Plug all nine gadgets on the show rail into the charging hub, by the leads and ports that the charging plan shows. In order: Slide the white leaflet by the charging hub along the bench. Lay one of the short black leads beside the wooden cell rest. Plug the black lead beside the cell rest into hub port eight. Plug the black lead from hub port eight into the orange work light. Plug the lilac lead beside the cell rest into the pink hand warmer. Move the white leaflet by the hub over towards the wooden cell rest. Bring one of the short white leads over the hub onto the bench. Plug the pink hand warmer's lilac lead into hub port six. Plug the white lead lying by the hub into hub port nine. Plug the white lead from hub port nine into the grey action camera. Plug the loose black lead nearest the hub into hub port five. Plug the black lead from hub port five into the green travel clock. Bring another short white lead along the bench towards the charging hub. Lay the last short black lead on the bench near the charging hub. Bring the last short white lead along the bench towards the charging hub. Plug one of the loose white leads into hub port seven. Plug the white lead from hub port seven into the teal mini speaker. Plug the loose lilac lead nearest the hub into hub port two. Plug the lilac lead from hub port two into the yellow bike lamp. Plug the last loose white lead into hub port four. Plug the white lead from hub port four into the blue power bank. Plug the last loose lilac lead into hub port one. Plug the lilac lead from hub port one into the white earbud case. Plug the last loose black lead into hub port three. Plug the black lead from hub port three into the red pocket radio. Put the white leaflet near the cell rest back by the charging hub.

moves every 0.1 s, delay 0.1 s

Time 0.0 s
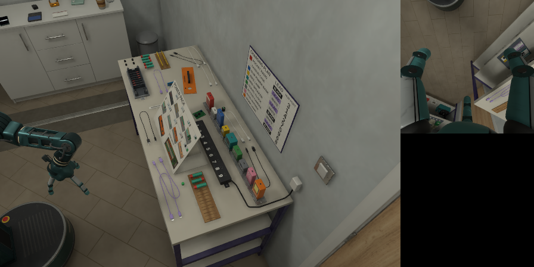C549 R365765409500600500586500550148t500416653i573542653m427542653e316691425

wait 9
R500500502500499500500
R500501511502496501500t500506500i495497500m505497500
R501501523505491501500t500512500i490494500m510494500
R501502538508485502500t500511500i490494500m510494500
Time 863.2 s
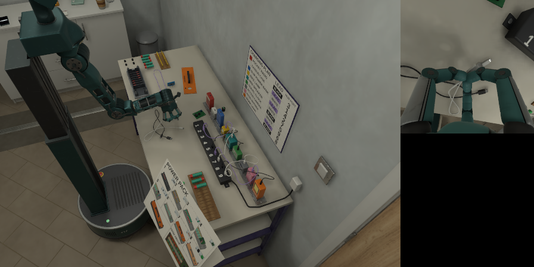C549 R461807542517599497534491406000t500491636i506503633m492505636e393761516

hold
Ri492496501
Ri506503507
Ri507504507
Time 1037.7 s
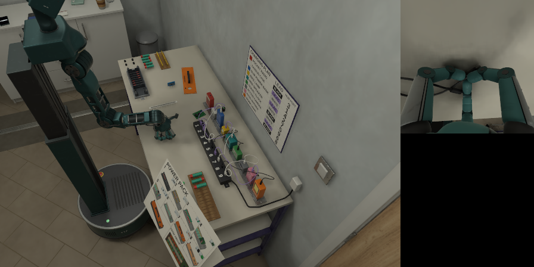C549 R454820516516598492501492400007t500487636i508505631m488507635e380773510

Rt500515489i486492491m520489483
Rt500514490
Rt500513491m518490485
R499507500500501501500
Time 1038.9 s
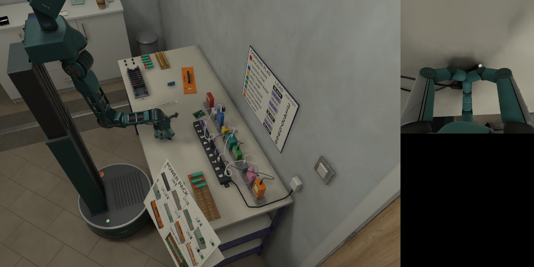C549 R453817516515599492501492400003t500489636i507504636m491505636e380773511

R501480500i496498500
R501480500i496497500
R500484500t500505497i493496494m507496495
R500491500t500512492i486492486m515491487
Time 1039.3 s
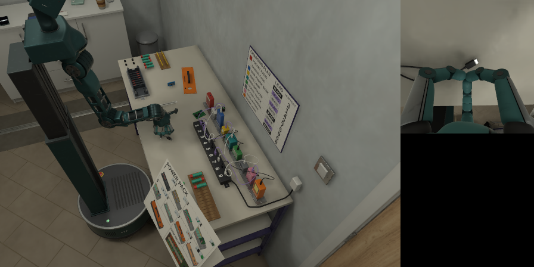C549 R453809516515599492501492400003t500488636i504502637m490506637e382772510

R500496500t500505500i500500499m504498500
Rt500504501i500500501m503498501
Rt500503501i500500501
R500500500t500502498i497498497m502499497
Ri496498496m503498497
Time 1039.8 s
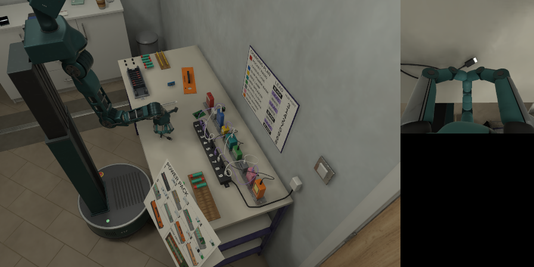C549 R453807516515599492501492400000t500491636i505503637m492505636e383772510

Rt500502498
hold
R498500501t500502499i497499498m502499498
R495501502t500498499i502501498m499501499
R493501502t500493500i507504499m495503500
Rt500492500i509505499m493504500
Ri508504501
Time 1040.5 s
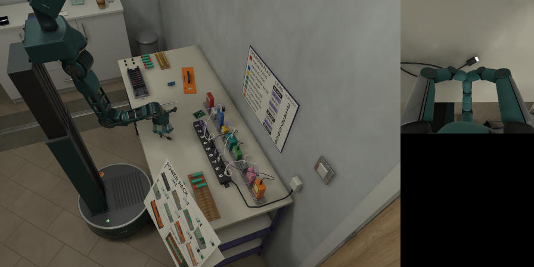C549 R451807516515599492501492400004t500489636i507504636m491505636e381772510

hold
hold
Rt500501500i500500501m501500500
Ri499500500
hold
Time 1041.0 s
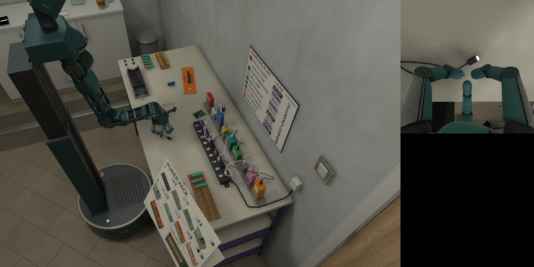C549 R451807516515599492501492400016t500484636i514508637m486508636e381772510

hold
R505514499500502500500
R510526499500504500500
R507527499
R503520500
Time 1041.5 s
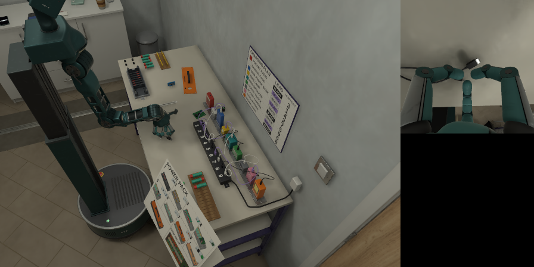C549 R453813516514599491498492400016t500484636i514508637m486508636e381772511

R500514500
R499510500
R500510500
R499513500
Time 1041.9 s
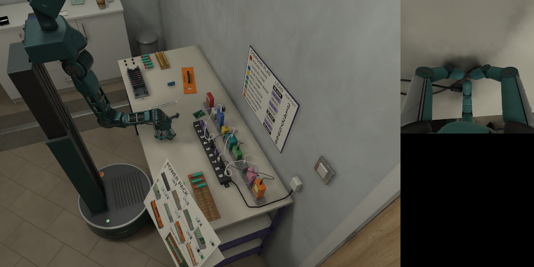C549 R454819516515598491497492400015t500484636i513508635m486508636e380772511

hold
R497510501i502501506
Ri502501504m501500500
Rt500502499i500500502m503498498
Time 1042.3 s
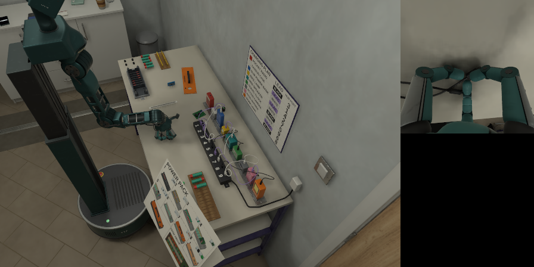C549 R454820516516598491497492400014t500484635i512507632m487508635e380772511

Rt500505497i496498500m507496496
Rt500510494i490494495m513493491
R498509501t500513491i484491490m519489485
Ri487493493
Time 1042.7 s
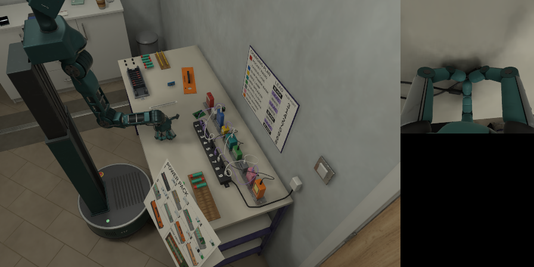C549 R454820516516598491497492400007t500488633i509505629m489507633e380773511

Rt500511493i489493495m516491487
R500507501
R500507501500501500500t500512493i488493495m517490487
R500504501t500512492i488493494m517490486
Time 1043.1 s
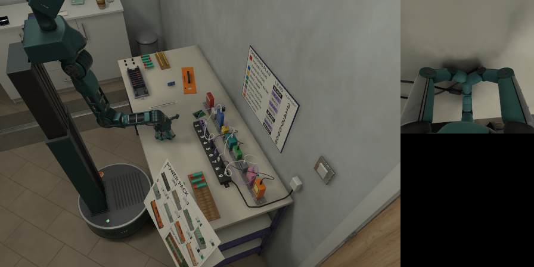C549 R454821516515598491497491400001t500491633i506504628m492505633e380773511

R500501501
R500498501t500513491i487492492m518490484
R500495501t500514490i486492491m519489483
R500492500
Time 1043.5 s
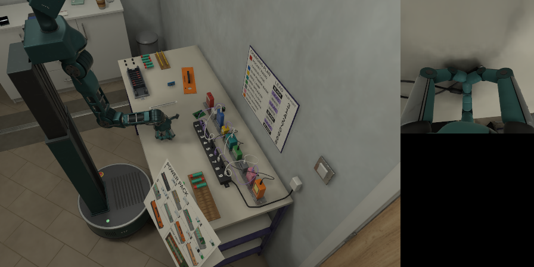C549 R454820516515598490496491400000t500491634i506504630m492505635e380773511

R500489500t500512492i489493493m516491486
R500484500t500511493i490494494m515492488
R500480500i490494493
R500479500i489494492m515491487
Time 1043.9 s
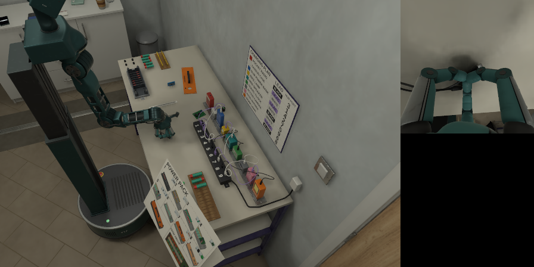C549 R454815516515598491496491400000t500491636i506503632m492505636e380773511

R500481500t500512491m516491486
R500487500
R500493500
R500497500
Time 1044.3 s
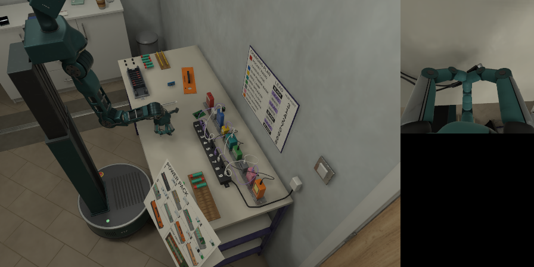C549 R454808516515598491496491400000t500491636i506503633m492505637e383772510

hold
hold
hold
Ri499500504
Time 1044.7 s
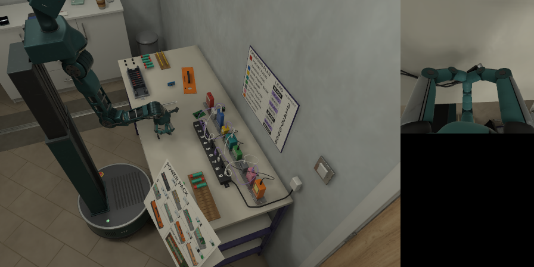C549 R454807516515598491496491400000t500491636i506503633m492505637e383772510

Ri505503507
hold
Ri508505507
Ri510506508
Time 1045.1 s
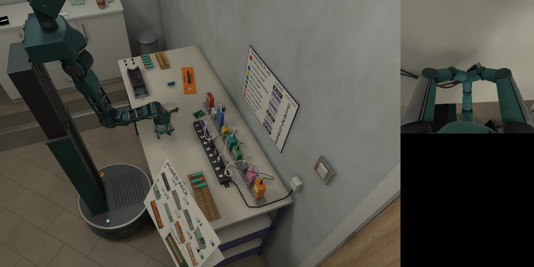C549 R454807516515598491496491400000t500491637i507504635m492504637e383772510

Ri511506507
Ri510506507
hold
Ri497498503
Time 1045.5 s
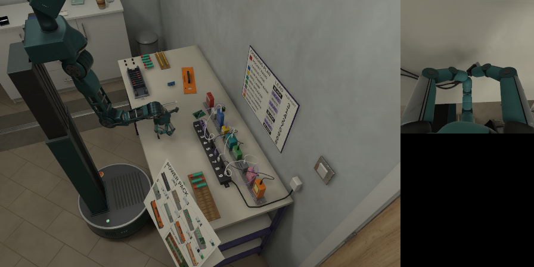C549 R454807516515598491496491400008t500492637i517510643m492504637e383772510

Ri493496501
Ri493496501
Ri493496501
Ri493496501
